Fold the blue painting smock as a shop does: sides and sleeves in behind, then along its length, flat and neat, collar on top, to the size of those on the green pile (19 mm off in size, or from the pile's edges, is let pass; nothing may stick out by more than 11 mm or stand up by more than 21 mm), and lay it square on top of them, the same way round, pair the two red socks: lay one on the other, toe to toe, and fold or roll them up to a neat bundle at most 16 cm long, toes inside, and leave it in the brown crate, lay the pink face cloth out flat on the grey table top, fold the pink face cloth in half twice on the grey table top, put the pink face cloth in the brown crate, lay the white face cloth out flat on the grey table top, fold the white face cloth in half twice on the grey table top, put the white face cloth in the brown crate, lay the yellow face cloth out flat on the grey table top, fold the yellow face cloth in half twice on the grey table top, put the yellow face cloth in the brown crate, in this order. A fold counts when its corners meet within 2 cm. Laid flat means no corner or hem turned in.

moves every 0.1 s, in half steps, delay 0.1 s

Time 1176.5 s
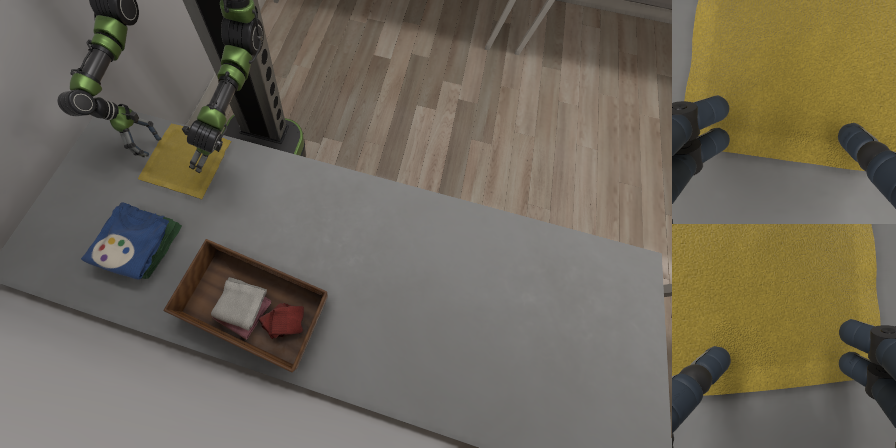C570 R330746413539586468473477406070t500456646i512543647m488543647e324677497 L380746398449586494528523593070t500544645i512457646m488457647e429677466

R513504545495502503500 L513506545494500501500
R517508564493502505500 L517508564490498500500
R519506566491502507500 L519506566490498500500
R521508567491500507500 L519506566490498498500
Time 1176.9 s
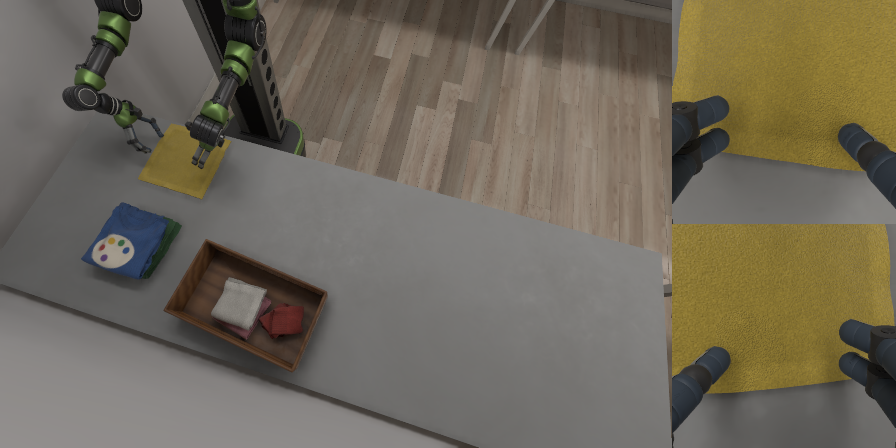C570 R331747419538586465473475407070t500456646i512543647m488543647e326677505 L382747404449586491527526593070t500544645i512457646m488457647e431677474

R519508564491500507500 L519508564490500498500
R518508562492502509500 L518510562488498498500
R518508560492504511500 L516508560487498496500
R518506558492504513500 L516506560487496494500
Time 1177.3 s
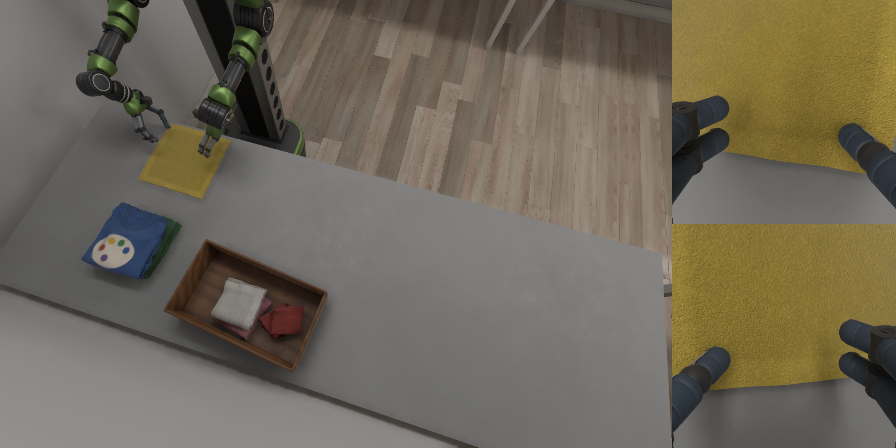C570 R335749431534586461474468409070t500456646i512543647m488543647e329677519 L385749416450586485527532591070t500544645i512457646m488457647e436677487

R520506560492504513500 L518506560487496494500
R518506560492504513500 L518508560487496494500
R519510556492504513500 L516510558487496494500
R513518541492504511500 L513518543487496494500
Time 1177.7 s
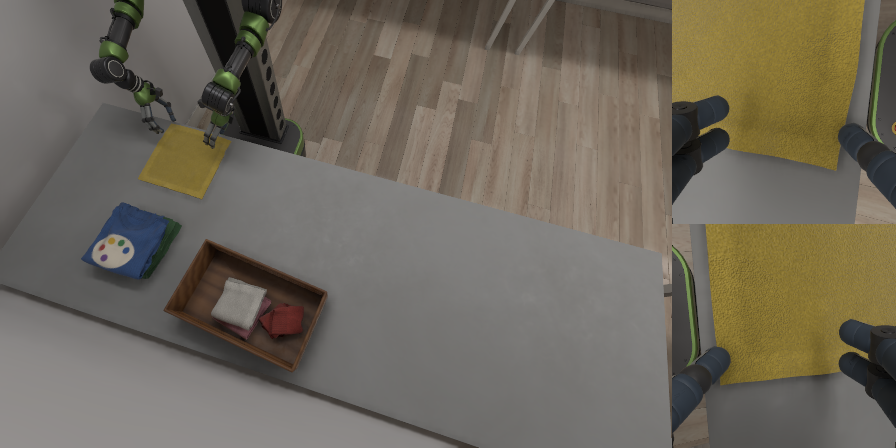C570 R338750442525586455474461412070t500456646i512543647m488543647e330673536 L388750427455586476526539588070t500544645i512457646m488457647e444673502

R508528526492504511500 L507528528487496496500
R506534515492504511500 L504534515487496496500
R504538511492504511500 L502538511487496496500
R504538513492504511500 L502538511487496496500
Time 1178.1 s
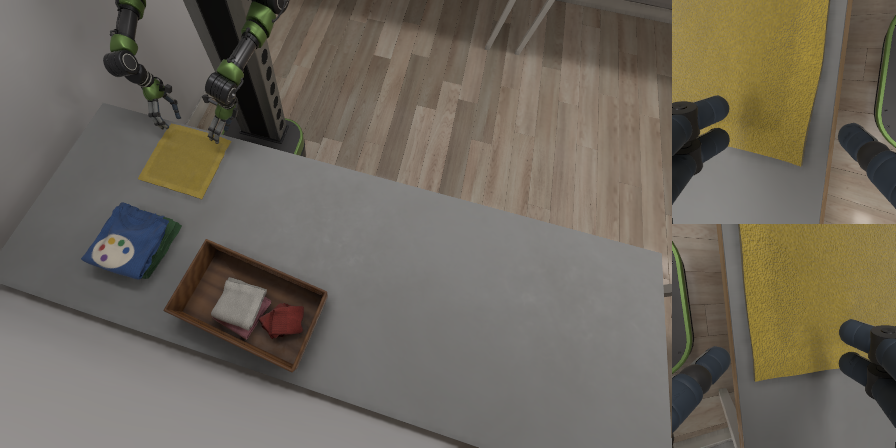C570 R340755447517585450475455414070t500456646i512543647m488543647e327672541 L390755432459585467525545586070t500544645i512457646m488457647e449672506

R504536511492504511500 L502536511487496496500
R503530509 L503528509
R501522504 L503520507
R502516502 L501516504
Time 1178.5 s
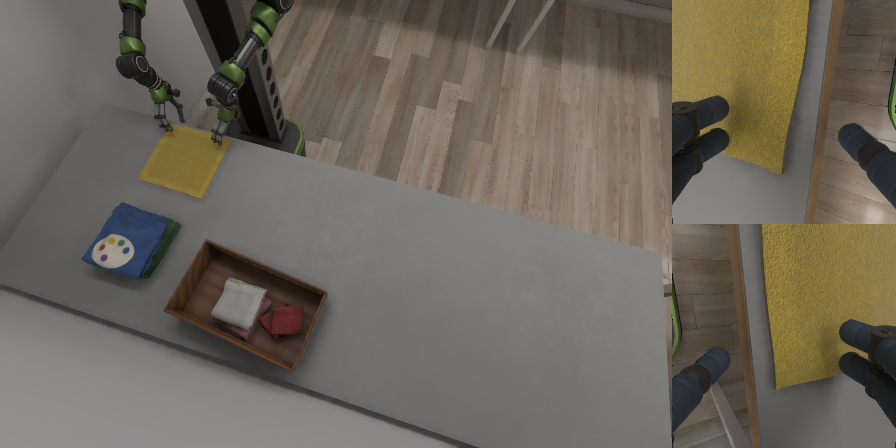C570 R340761448512584446476450417070t500456646i512543647m488543647e325671542 L390761433461584461525550583070t500544645i512457646m488457647e452671506

R502512500 L500514502
R500512502 L500514500
R500512502 L502512502
R501508506 L503508507
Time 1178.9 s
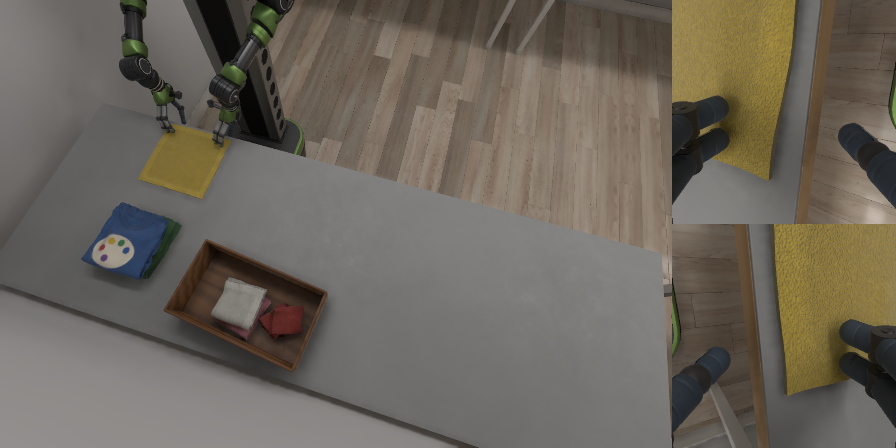C570 R340764449512584446476450417070t500456646i512543647m488543647e325671542 L390764434461584461525550583070t500544645i512457646m488457647e452671505

R504504511 L504504513
R506502515 L505502517
R505500517 L505500519
R505500517m500499500 L505500519
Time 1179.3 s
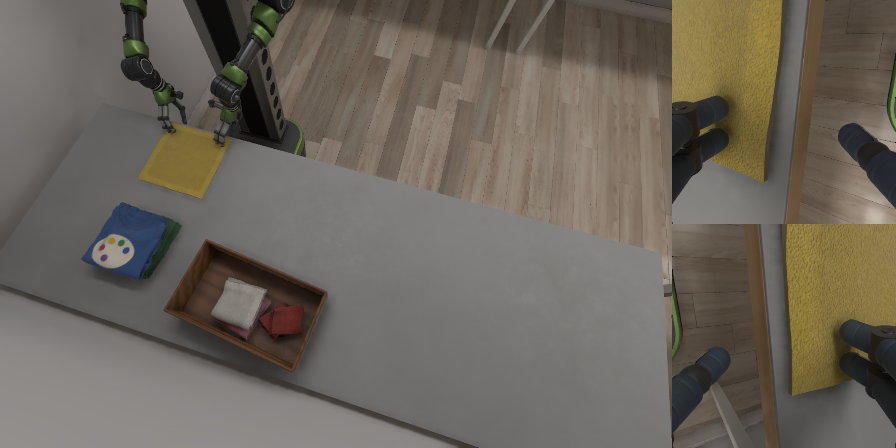C570 R340765450512584446476450417070t500456646i512543647m488544647e324671542 L391765435461583461525550583070t500544645i512457646m488456647e452671506

R505500517 L505500519
R506500515 L505500517
R506500515m500498500 L505500517m500502500
R505500517 L505500517
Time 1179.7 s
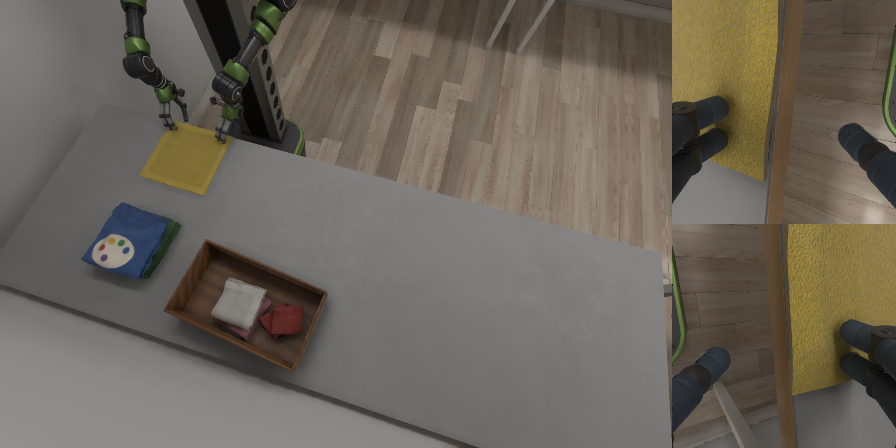C570 R341765453512584446476450417070t500456646i512543647m488544647e323670545 L392765439461584461525550583071t500544645i512457646m488456647e455670507

R503500517 L505500519
R503500517 L507500519
R506500515 L507500519
R506500515 L507500517m500502500
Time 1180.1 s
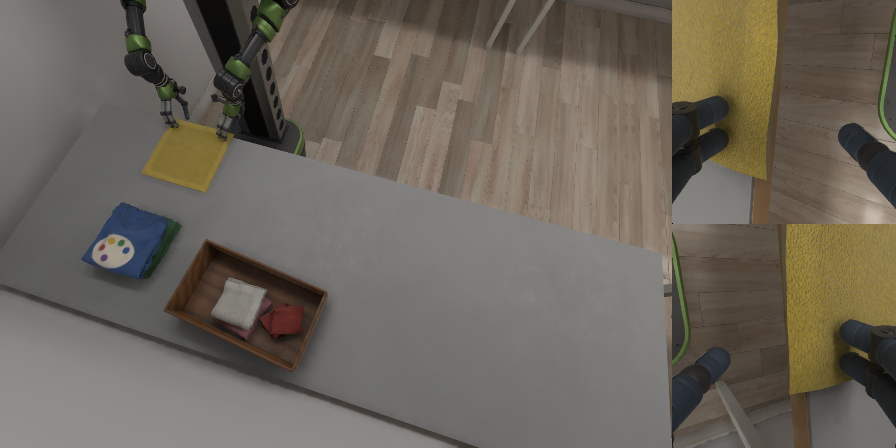C570 R342765456512584446476450417070t500456646i512543647m488544647e322669547 L392765442461583461525550583070t500544645i512457646m488456647e457669508

R506500515 L505500517
Rm500498500 Lm500503500
hold
hold
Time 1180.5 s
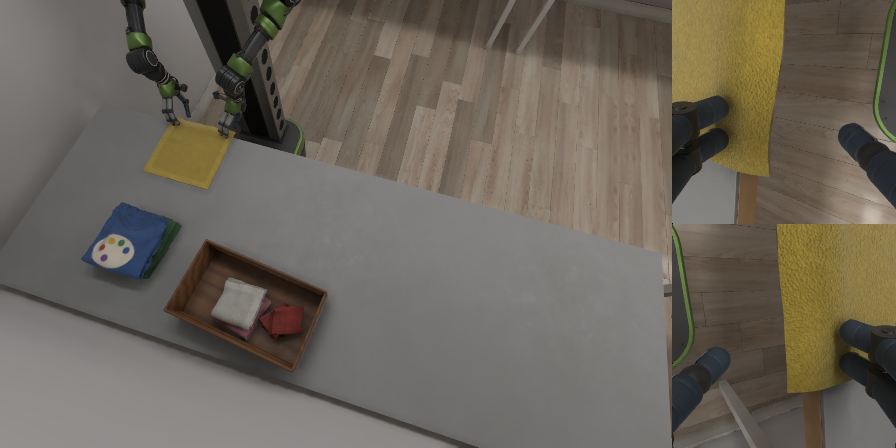C570 R343765459512584446476450417070t500456646i512543647m488544647e320668549 L394765445461583461525550583070t500544645i512457646m488456647e460668509

R500500500m500497500
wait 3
R500502498m500498499 L500502500
L498502498
R499502496 L498502498
hold
hold
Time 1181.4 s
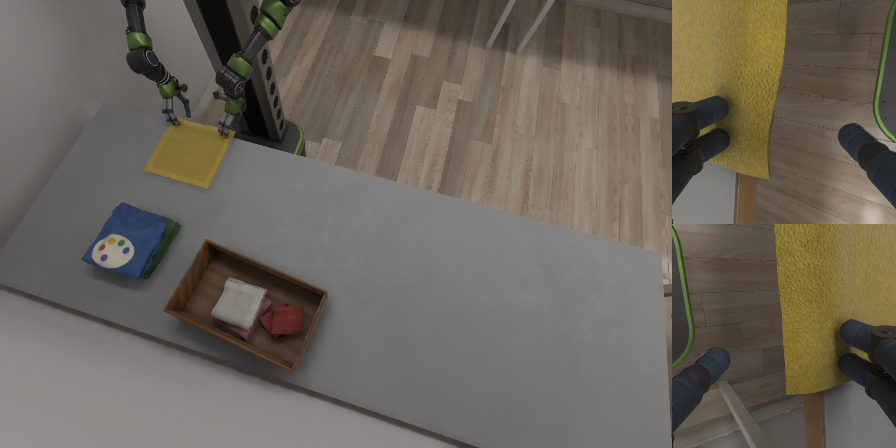C570 R343765458512583446476450417070t500456646i512543647m488542646e320668548 L393765445461583461525550583070t500544645i512457646m488457646e460668509

Rm500499501
hold
R500500502496500501500 L500500498496500501500
R499492504485500506500m500499501 L501494494485500504500
R497488506477500506500 L501488492476500508500
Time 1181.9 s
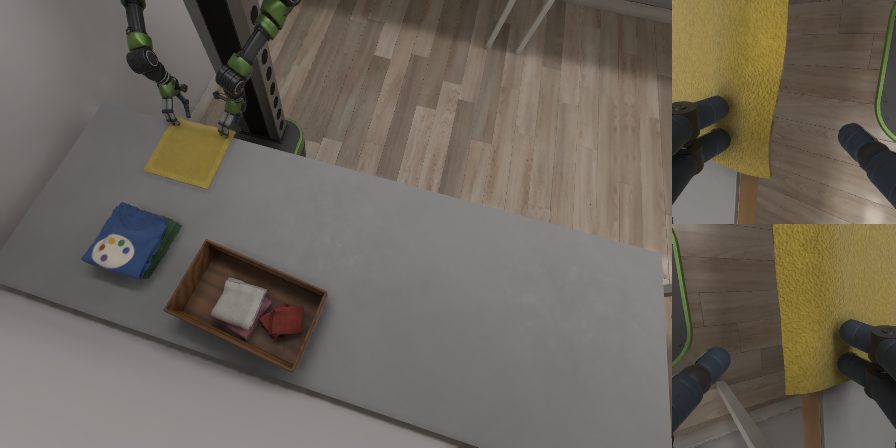C570 R343765458511583445476448418070t500456646i512543647m488542646e320668549 L393765444461583459524552582070t500544645i512457646m488458646e460668509

R497488504473500505500m500500501 L501488494474500510500m500500501
R498494502473498505500m500501500 L501492496474502512500m500499500
R498498500473498505500 L502498498476502510500m500498500
R496500497473496505500 L503500496476504512500
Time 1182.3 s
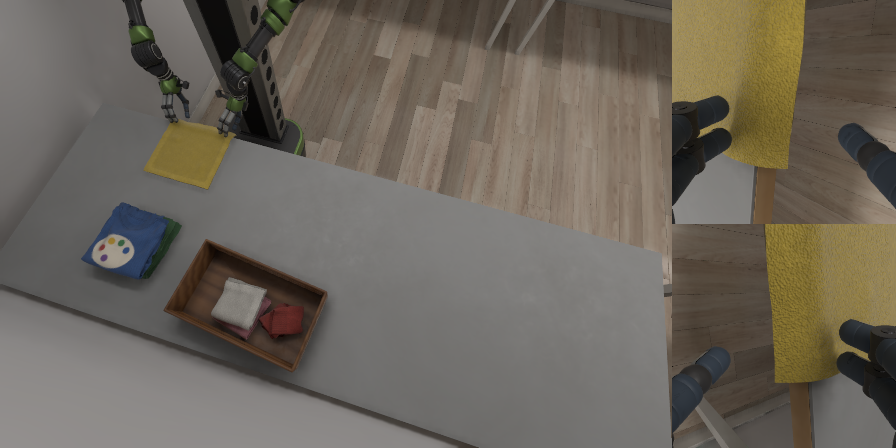C570 R342763458508572431479433428070t500456646i512543647m488542647e313665554 L394763443456572446521567571070t500544645i512457646m488458647e467665510

R496500497473496505500 L503500496476504510500
R496500499473498505500 L503500496476504510500
R496502499475498504500 L501500496474502510500
R496500497473498503500 L503502496474502512500
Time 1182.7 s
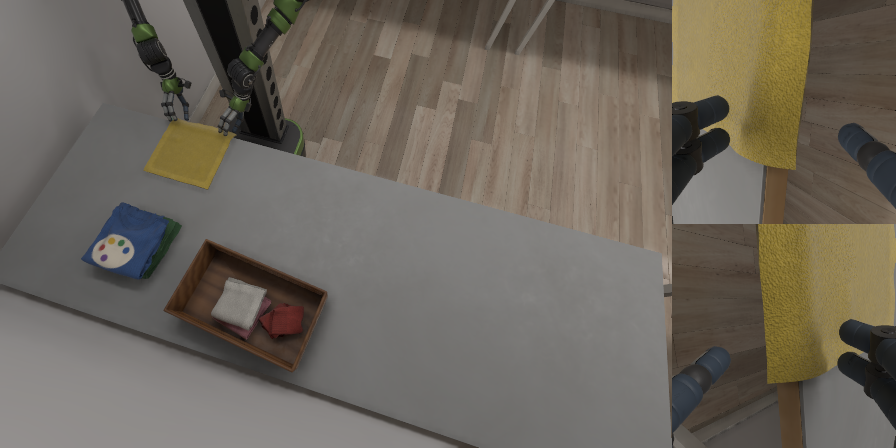C570 R341763458508559420483422440070t500456646i512543647m488543647e306663554 L394763442451560437518578560070t500544645i512457646m488457647e472663508

R495502495473496505500 L501502494472504511500
R495502493470496507500 L501502492472504511500
R493502493470496509500 L500502490472504511500
R495502493468496507500 L500502490472502511500
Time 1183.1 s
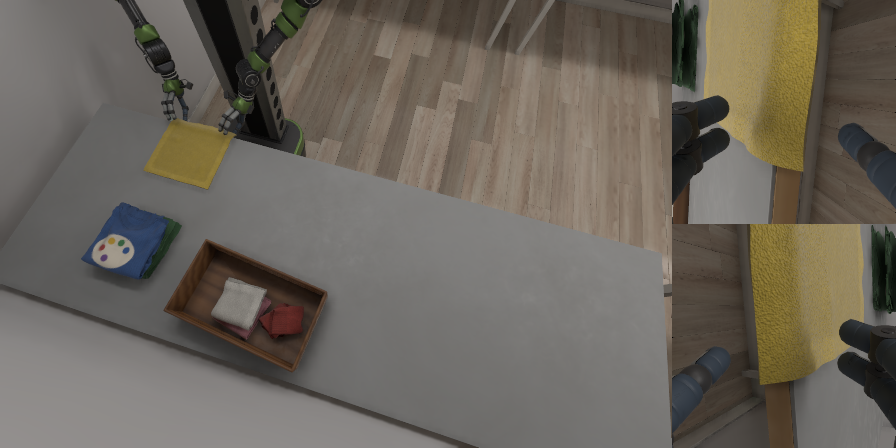C570 R341763457507547412487413453070t500456646i512543647m488543647e300663551 L394763441446546430514587546070t500544645i512457646m488457647e477663502

R495502491468496507500 L500502490470502509500
R495502491473498505500 L499500492474502510500
L499498492483502507500
R499498496492500501500 L499498494493500505500
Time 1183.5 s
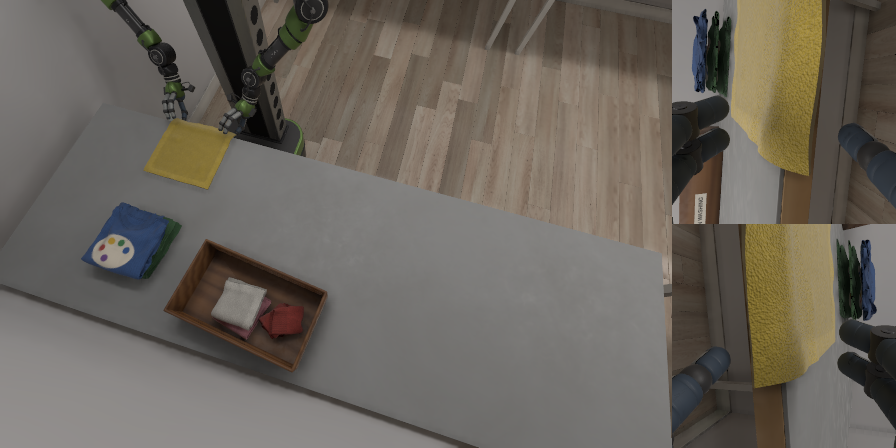C570 R340763455508531405492405469070t500456646i512543647m488543647e291664540 L394763439442531424510595531070t500544645i512457646m488457647e480664487

hold
hold
hold
Rt500505500i500495500m500495500 Lt500495500i500505500m500505500
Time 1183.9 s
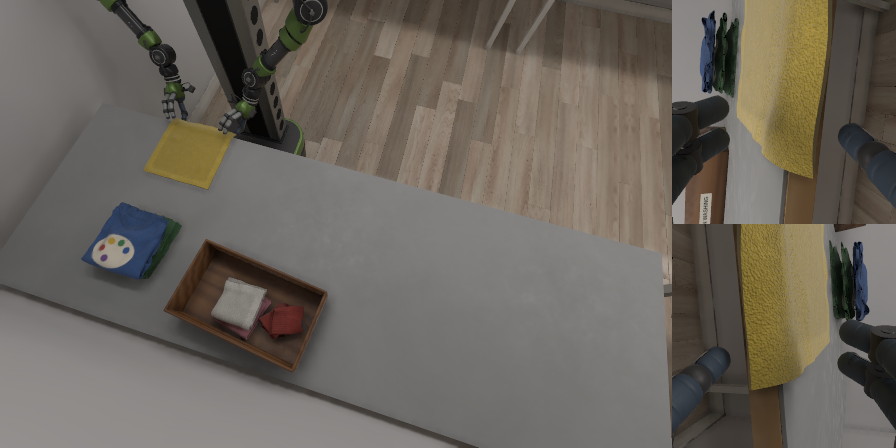C570 R340763455508529405492405471070t500456646i512543647m488543647e290665538 L394763439442529424509595529070t500544645i512457646m488457647e480664486

R500498500 L500500500
Ri500495500 Lt500495500i500505500m500505500
Rt500505500i500495500m500495500 L502498502t500495500i500505500m500505500
Rt500505500i500495500m500495500 Lt500495500i500505500m500505500
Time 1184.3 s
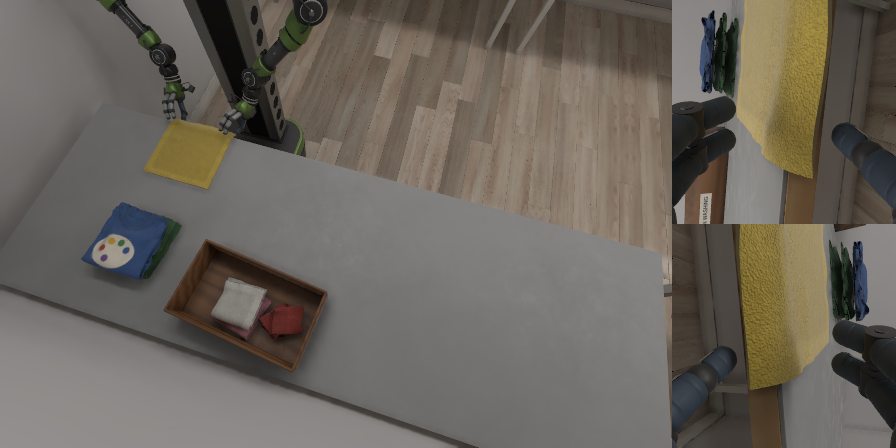C570 R340763455508529405492405470061t500460646i512539647m488538647e289665538 L394763439442529424509595529061t500540645i512462647m488461647e480664485

Rt500505500i500495500m500495500 Lt500495500i500505500m500505500
Rt500505500i500495500m500495500 Lt500495500i500505500m500505500
Rt500505500i500495500m500495500 Lt500495500i500505500m500505500
Rt500506500i500495500m500494500 Lt500495500i500505500m500505500
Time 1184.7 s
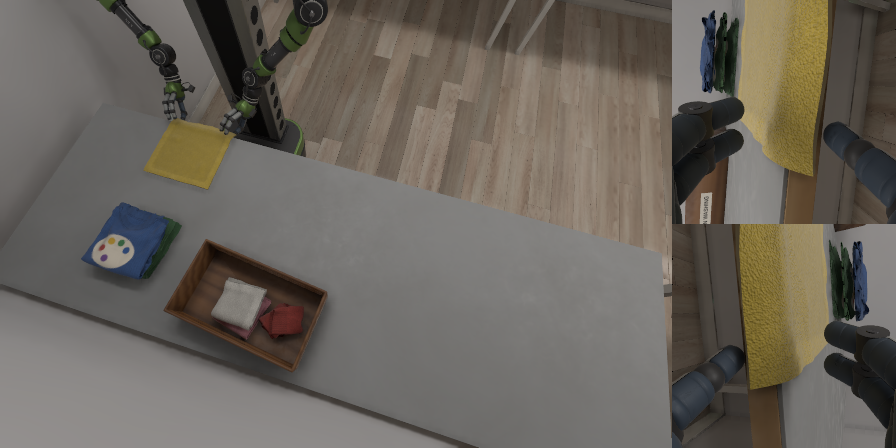C570 R340763455508529405492405471050t500466646i512533647m488533647e289665538 L394763439442529424509595529050t500534645i512467647m488467647e480664484

Rt500506500i500495500m500494500 Lt500495500i500505500m500505500
Rt500506500i500495500m500494500 Lt500496500i500505500m500505500
Rt500506500i500494500m500494500 Lt500496500i500505500m500505500
Rt500506500i500494500m500494500 Lt500496500i500505500m500506500
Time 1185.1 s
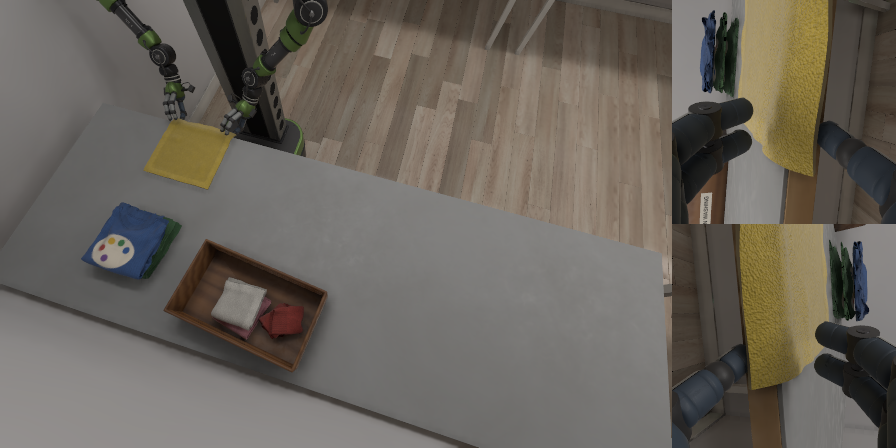C570 R340763455508529405492405471037t500473646i512528647m488526647e289665538 L394763439442529424509595529039t500529645i512473647m488472647e480664484

Rt500506500i500494500m500494500 Lt500496500i500505500m500505500
Rt500506500i500494500m500494500 Lt500496500i500505500m500505500
Rt500506500i500494500m500494500 Lt500496500i500505500m500506500
Rt500506500i500494500m500494500 Lt500496500i500505500m500505500
